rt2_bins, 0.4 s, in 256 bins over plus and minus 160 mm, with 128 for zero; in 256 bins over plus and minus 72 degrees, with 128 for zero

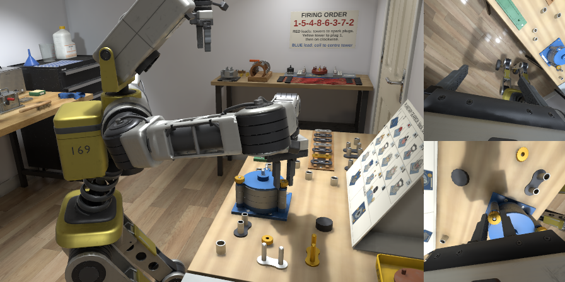R 432 -161 921, 1 0 -100, -100 -6 -1, 27. L 339 340 1229, 0 0 -100, 0 -100 0, 110. Base. Camera 54 -972 1366, 21 91 -35, 97 -24 -3

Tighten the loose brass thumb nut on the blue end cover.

0 128 128 128 127 128 128 158 128 128 128 128 128 128 0 128 128 128
